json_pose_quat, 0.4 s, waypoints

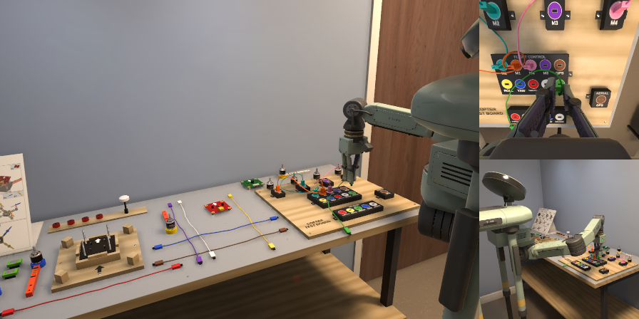R 703 -147 92, 0 1 -100, -1 -100 -1, 12. Base. Camera -172 634 539, 88 -35 -31, -39 -92 -5
{"arm": {"position": [0.703, -0.147, 0.092], "rotation": [0.003, -1.000, 0.006, 0.000], "gripper": 0.012}, "base": [0.000, 0.000, 0.000]}

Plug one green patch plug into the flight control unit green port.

{"arm": {"position": [0.702, -0.147, 0.091], "gripper": 0.007}}
